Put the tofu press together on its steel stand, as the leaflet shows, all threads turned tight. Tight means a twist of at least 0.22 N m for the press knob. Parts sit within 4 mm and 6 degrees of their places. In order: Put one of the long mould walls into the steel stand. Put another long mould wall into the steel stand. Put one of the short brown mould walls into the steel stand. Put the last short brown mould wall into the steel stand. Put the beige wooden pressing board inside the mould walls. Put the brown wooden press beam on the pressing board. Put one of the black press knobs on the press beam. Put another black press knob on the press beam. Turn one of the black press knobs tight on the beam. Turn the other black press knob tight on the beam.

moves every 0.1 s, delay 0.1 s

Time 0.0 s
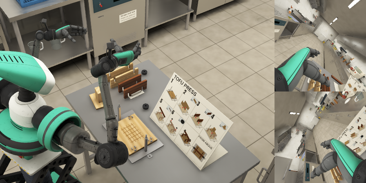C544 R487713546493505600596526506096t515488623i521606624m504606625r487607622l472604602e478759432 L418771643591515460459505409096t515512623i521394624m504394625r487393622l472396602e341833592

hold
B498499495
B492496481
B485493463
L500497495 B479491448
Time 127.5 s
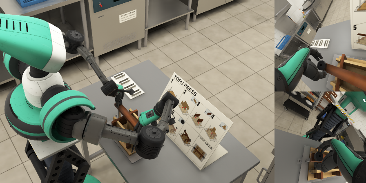C544 R512811498499600501404499473044t515517625i524576625m506577625r490540566l479539559e512739432 L478810551501600500490500401045t515483624i524423625m506423625r490460566l479461560e420744590

R500500500499486499500 L500499499500486501500
hold
hold
hold
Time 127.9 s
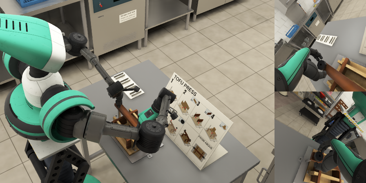C544 R512810498499600500410499456044t515517625i524576625m506577625r490540566l479539559e513738437 L478810551500600500508500400045t515483624i524423625m506423625r490460566l479461560e424745586

Rt500504500i500496500m500497500 L500500500500501500500t500496500i500504500m500504500
R500500499500502500500t500505500i500495500m500496500 L500500500500502500500t500495500i500505500m500505500
R500500499500503500500t500505500i500495500m500496500 L499500500500503500500t500495500i500505500m500505500
R499500500500503500500t500505500i500495500m500496500 L499500500500503500500t500496500i500505500m500505500
R499500500500504500500t500504500i500495500m500496500 L500500500500504500500t500496500i500505500m500505500
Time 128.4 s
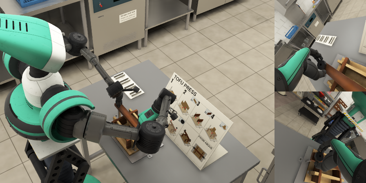C544 R512811498499600500409499458036t515521625i524572625m506573625r490540566l479539559e513738437 L478810551500600500505500400036t515479624i524428625m506428625r490460566l479461560e424745586

R500499500500507500500t500504500i500498500m500496500 L500500500500507500500t500496500i500501500m500505500
R501499500500514500500t500502500m501500500 L500500500500514500500t500497499i500502499m500502499e497490507
R500500500500522500500t501509498i499496499m500497499r500500499l500501499 L500500500500522500500t500490497i499506498m500504498r500500498l500500498
R500500499500535500500t502516496i499491498m500493498r500500497l501500497e497498474 L500500500500536500500t500482495i499510498m500507497r500500497l501500497
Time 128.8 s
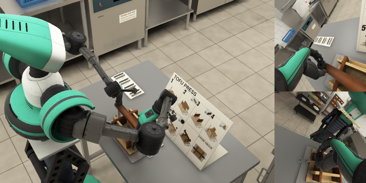C544 R512811498499600500405499469032t515523625i524570626m506571625r490540566l479539559e513738435 L478810551500600500493500400032t516477625i524430625m506431626r490460566l479461560e423743588

R500500499500547500500t503520494i498489497m499491497l501500497 L499499500500548500500t500480495m500508497r500500497
R499500499500554500500r500500497l501500497 L499499500500553499500i499509498m500509497r500500497l501499497e468474525
R499499499500555500500t504520495i498488497m500490497r500500497l501500497 L499499500499554500500r500500497
R499499499501555500500r500500497 L499499501499555500500r500500497l500500498e461475520
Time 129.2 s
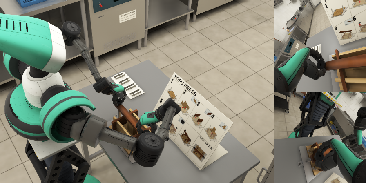C544 R512811498499600499405500531029t514526624i524569625m506570625r490540563l479539556e510737420 L478810551500600501435501424029t516475624i524432625m506431625r490460563l479461556e414734596

R499499500501554500500r500500497l500500498 L499499501499554500500r500500497l500500498
R499499499501550500500 L499499501500550499500e472474511
R500500499500546499500r500501497l500501498 L499499500499545499500r500499497l500499498
R500499500500537500500 L500499501499536500500
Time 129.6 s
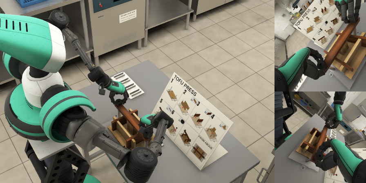C544 R512811498499600499454500589029t515525624i524569625m506570625r490540560l479539554e503734403 L477810551500600501400500491029t516475624i524431625m506431625r490460559l479460554e400723603

R499499500501523500500 L500499501499523500500
R499499500501514500500r499501499l500501499 L500499500500514500500t499483495m500510497r499499499l500499498
R499499500500510500500 L500499500500510500500
R500499500500509499500 L500499501500509500500
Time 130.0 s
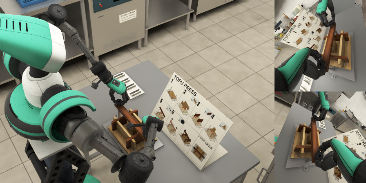C544 R512811498499600500492500600029t515525625i524569625m506570625r490541557l479540552e500732398 L477810551500600501405500530029t516475624i524431625m506431625r490459557l478459552e400716603

R499499500500509499500r500501499l500501499 L500499501500509500500r500498499
R499499500500510500500 L500499500500510501500
R500499500500510500500 L500500500500510501500
R500499500500510500500t504520494r500502499 L500500500500509500500
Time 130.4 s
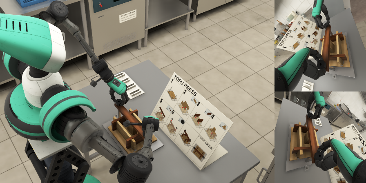C544 R512811498500600500504500600029t515525625i524569625m506570625r490542557l478541551e499732397 L477810551501600501409500541029t516475624i524431625m506431625r490458556l478459551e403710602

R499499500500509500500 L499499501500509500500
R499499500500509500500 L499500501500510501500e511485492
R500499500500510500500 L499500501500510501500e504495497
R499499500500510500500 L499500501500509500500e501503500
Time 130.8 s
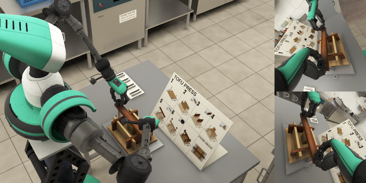C544 R512811498499600500518500598029t515525625i524569625m506570625r490543556l478542551e498732396 L478810551500600501416500554029t516475624i524431625m506431625r490457556l478459551e409703598

R499499500500510500500 L500500500500510500500e495510505
R499499501500510500500 L500499499500511500500
R499499501500510500500 L500499500499511500500
R499499500500510500500 L500499501499510500500
